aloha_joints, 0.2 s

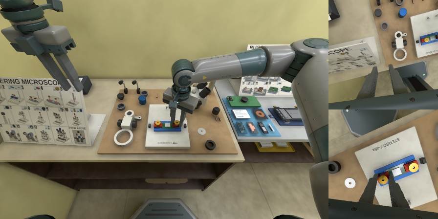R joints 96 25 -100 118 -89 81 -56, 492 -59 73, 0 0 -100, 52 86 0, 32. L joints 118 57 -89 120 115 -103 -121, 467 297 300, 0 0 -100, -11 -99 0, 32. Torso joints 615. Base. Head 0 48. Camera 134 1 558, 67 0 -74, 0 -100 0
[2.054, 0.994, -1.558, 2.088, 2.010, -1.793, -2.104, 0.25, 1.667, 0.442, -1.737, 2.067, -1.560, 1.421, -0.980, 0.25, 0.615, 0.000, 0.000, 0.000, 0.001, 0.835]

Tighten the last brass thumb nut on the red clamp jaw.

[2.052, 0.994, -1.558, 2.089, 2.008, -1.791, -2.103, 0.25, 1.659, 0.444, -1.730, 2.067, -1.564, 1.426, -1.662, 0.25, 0.616, 0.000, 0.000, 0.000, -0.002, 0.834]
